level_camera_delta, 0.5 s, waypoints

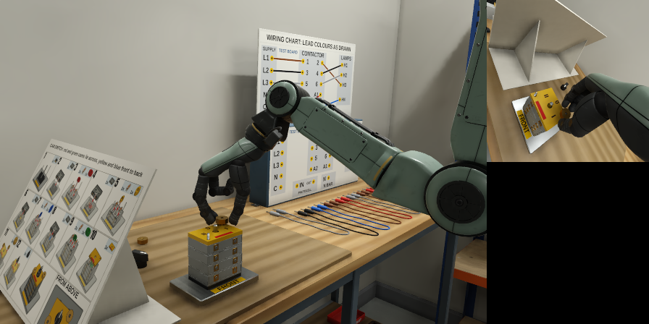R -37 258 768, 0 100 1, -97 0 23, 26, tips 20 33 149, 31 79 150, 8 79 150, -13 49 80. Base. Camera 399, 0 19 98, 100 -2 0

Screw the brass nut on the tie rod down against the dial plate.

R500500501499409500492t500505500i500496500m500497500r500500500 B500500500
